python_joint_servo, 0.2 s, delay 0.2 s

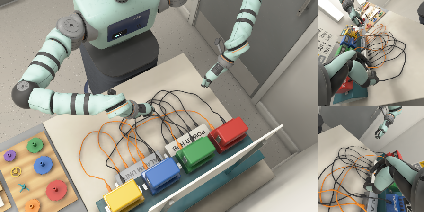R joints 92 74 -68 111 132 -66 -4, 466 -128 177, 1 1 -100, 23 97 1, 7, tips 14 25 90, 15 53 92, 5 36 62. L joints 103 84 -89 116 136 -53 -15, 457 179 157, 0 -1 -100, -31 95 -1, 7, tips 15 -26 90, 15 -54 92, 5 -36 62. Torso joints 218. Base. Camera 850 -384 1290, -32 27 -91, 50 86 8
right.servo_j([1.599, 1.286, -1.195, 1.945, 2.303, -1.149, -0.071])
right.gripper.move(0.007)
right.move_thumb(0.014, 0.025, 0.090)
right.move_index(0.015, 0.053, 0.092)
right.move_middle(0.005, 0.036, 0.062)
left.servo_j([1.794, 1.472, -1.560, 2.022, 2.371, -0.932, -0.267])
left.gripper.move(0.007)
left.move_thumb(0.015, -0.026, 0.090)
left.move_index(0.015, -0.054, 0.092)
left.move_middle(0.005, -0.036, 0.062)
torso.move(0.218)
base.move(0.000, 0.000, 0.000)

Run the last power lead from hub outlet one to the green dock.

right.servo_j([1.521, 1.354, -1.188, 1.961, 2.298, -1.127, -0.137])
left.servo_j([1.794, 1.473, -1.560, 2.021, 2.371, -0.933, -0.268])
left.move_thumb(0.014, -0.025, 0.090)
left.move_index(0.014, -0.054, 0.092)
left.move_middle(0.005, -0.037, 0.062)
